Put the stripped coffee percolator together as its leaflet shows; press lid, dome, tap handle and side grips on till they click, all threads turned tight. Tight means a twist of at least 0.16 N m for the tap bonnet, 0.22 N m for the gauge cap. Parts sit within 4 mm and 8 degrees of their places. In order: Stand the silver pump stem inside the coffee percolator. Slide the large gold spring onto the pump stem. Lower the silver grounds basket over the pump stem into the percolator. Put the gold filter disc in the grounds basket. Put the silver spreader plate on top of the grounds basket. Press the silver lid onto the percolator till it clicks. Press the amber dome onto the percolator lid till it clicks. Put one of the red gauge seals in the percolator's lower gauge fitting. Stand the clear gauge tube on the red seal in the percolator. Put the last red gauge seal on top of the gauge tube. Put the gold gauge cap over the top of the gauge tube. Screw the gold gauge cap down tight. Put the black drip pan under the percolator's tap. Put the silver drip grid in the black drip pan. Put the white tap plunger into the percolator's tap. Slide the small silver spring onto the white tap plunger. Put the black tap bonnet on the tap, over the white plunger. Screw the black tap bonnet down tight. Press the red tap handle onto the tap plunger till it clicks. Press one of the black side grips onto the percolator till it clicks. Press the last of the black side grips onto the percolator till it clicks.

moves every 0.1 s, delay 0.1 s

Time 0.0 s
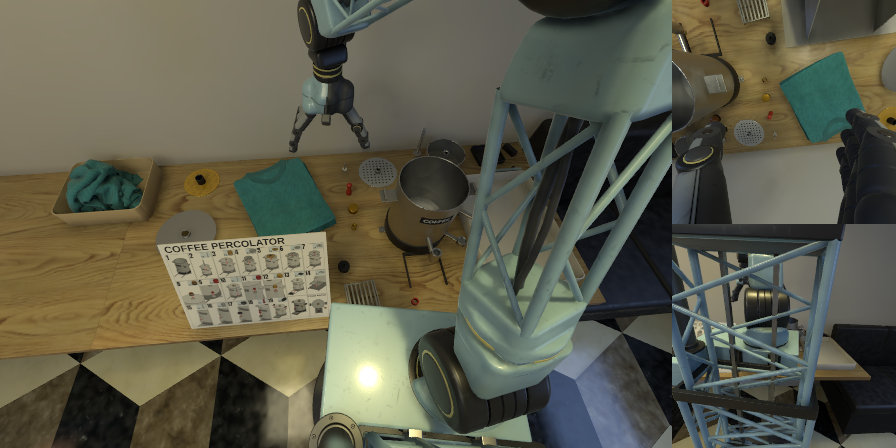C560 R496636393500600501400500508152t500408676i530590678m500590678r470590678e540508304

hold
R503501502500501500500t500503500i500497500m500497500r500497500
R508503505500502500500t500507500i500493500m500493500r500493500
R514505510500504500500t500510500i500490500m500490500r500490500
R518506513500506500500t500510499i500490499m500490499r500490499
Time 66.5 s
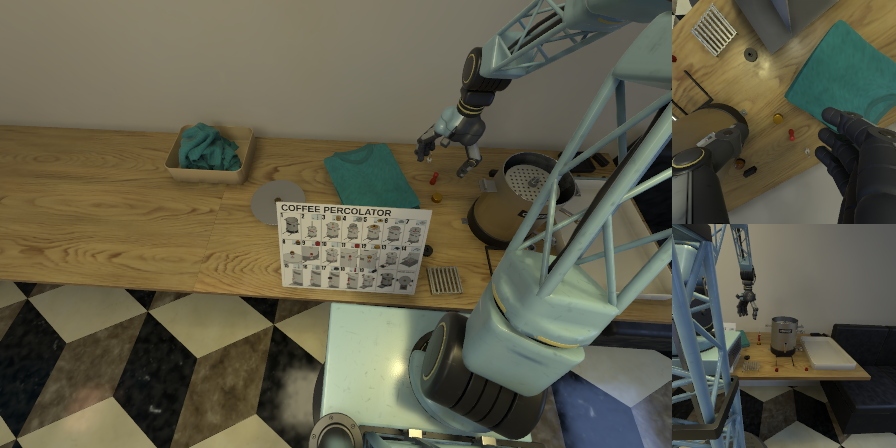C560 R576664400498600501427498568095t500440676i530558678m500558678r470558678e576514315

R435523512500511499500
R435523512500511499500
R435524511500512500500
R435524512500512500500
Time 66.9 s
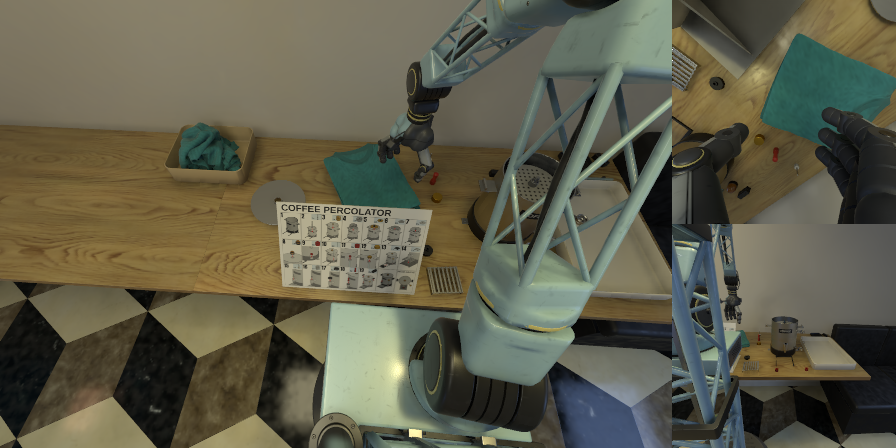C560 R549673405500600501439499579095t500440676i530558678m500558678r470558678e564519326

R435523512500512500500
R434523512500511500500
R434524512500511500500
R435524512500511500500
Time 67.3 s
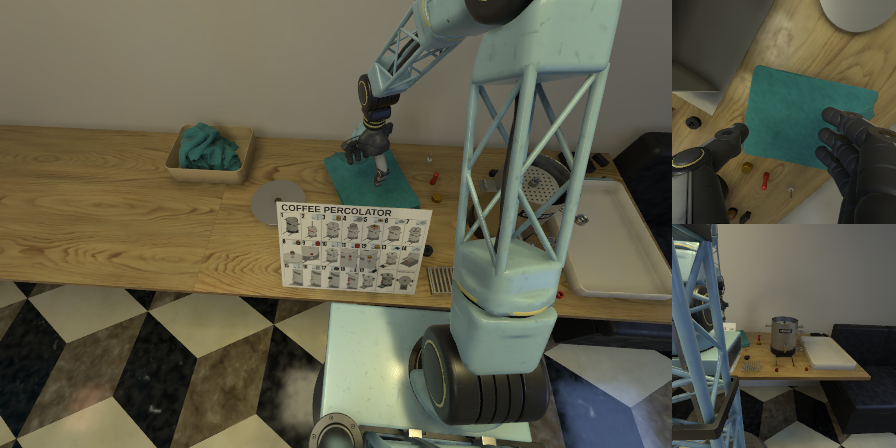C560 R522683410500600500453500588095t500440676i530558678m500558678r470558678e549526336

R434524511500511500500
R435523511500510500500
R435524512500510500500
R434524512500510500500
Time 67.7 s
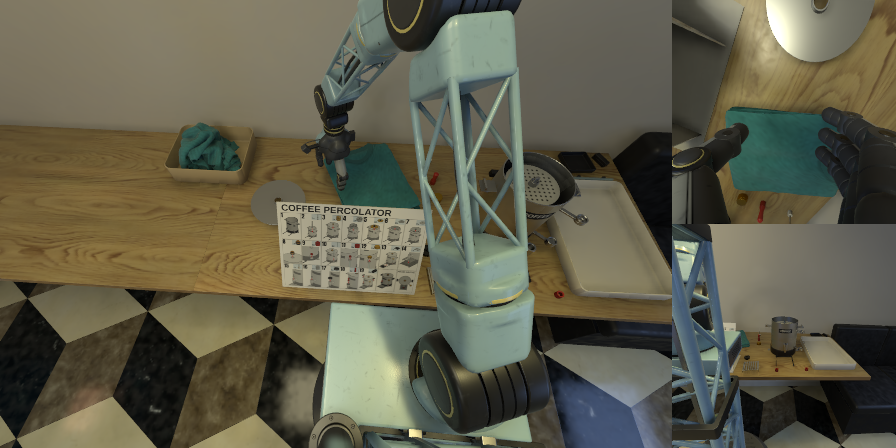C560 R495693415500600498467502594095t500440676i530558678m500558678r470558678e531536345

R434524512501509500500
R433524512501508500500
R434524512500508500500
R434524512500507500500
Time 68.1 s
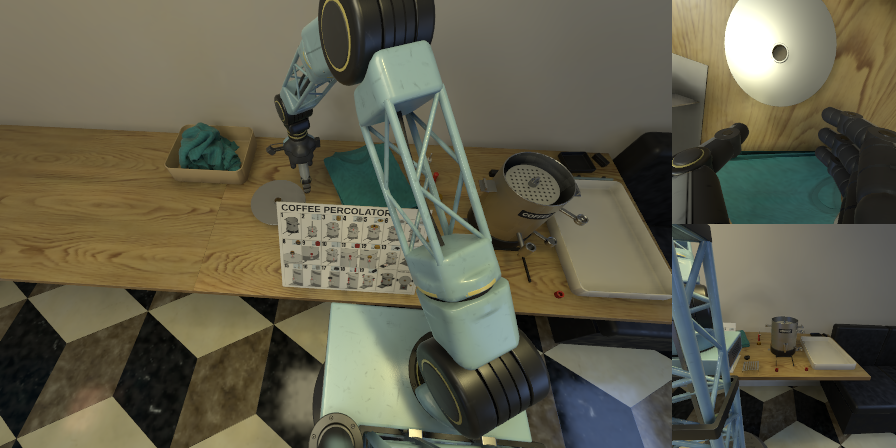C560 R468703420501600498480502598095t500440676i530558678m500558678r470558678e512550351

R438524511501506500500
R453524508501505501500
R472523505501503501500
R489515503
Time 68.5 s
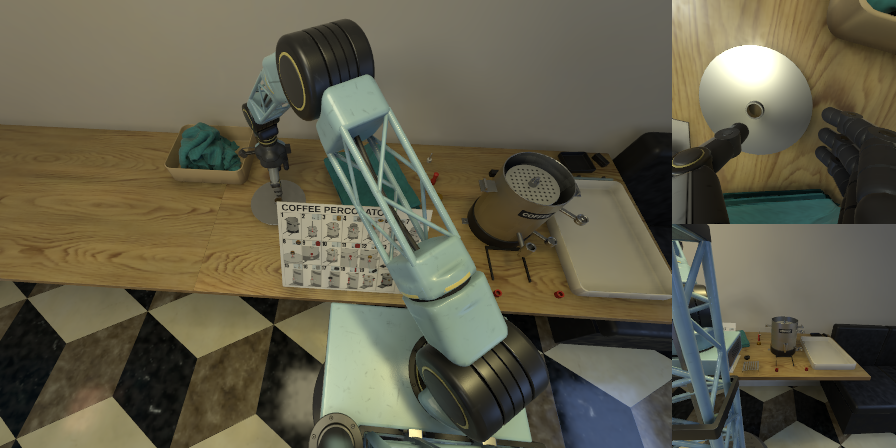C560 R446713423501600497488503599095t500440676i530558678m500558678r470558678e497566354

hold
hold
hold
hold
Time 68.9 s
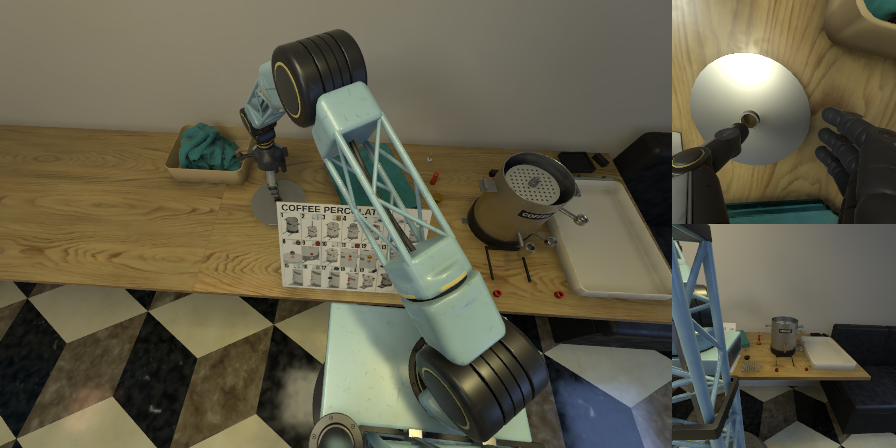C560 R444715424500600498489502599095t500440676i530558678m500558678r470558678e494570354

hold
R501499500
hold
hold
